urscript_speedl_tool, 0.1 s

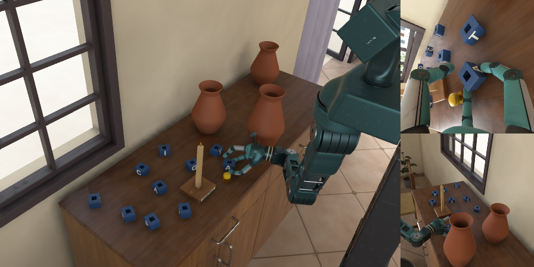R 179 1062 1175, -79 58 19, 56 81 -14, 60, tips 0 -38 153, 34 19 153, -33 19 153. Base. Camera 1094, 3 61 79, 100 -5 0

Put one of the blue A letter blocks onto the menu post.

speedl(in_tool([-0.006, 0.007, -0.061, 0.00, 0.00, 0.00]), a=5)
rq_move(152)
set_thumb([0.000, 0.000, 0.000])
set_index([0.000, 0.000, 0.000])
set_middle([0.000, 0.000, 0.000])
set_base([0.000, 0.000, 0.00])
